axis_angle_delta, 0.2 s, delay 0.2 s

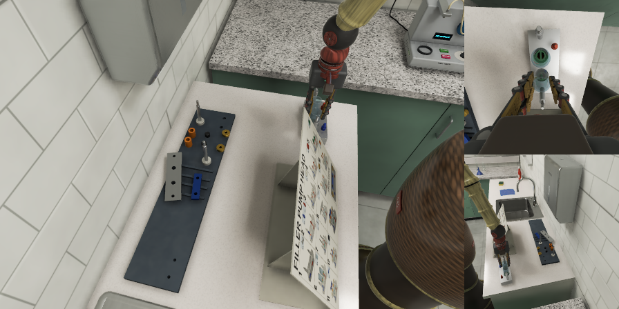R 461 -237 89, 0 -1 -100, -98 -18 0, 35. Base. Camera 480 478 779, 21 -56 -81, -94 -33 -1

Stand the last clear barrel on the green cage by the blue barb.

position: 0.0 0.0 0.0; rotation: 0.72 0.70 -0.02 0.1; gripper: 5.0
base: 0.0 0.0 0.0
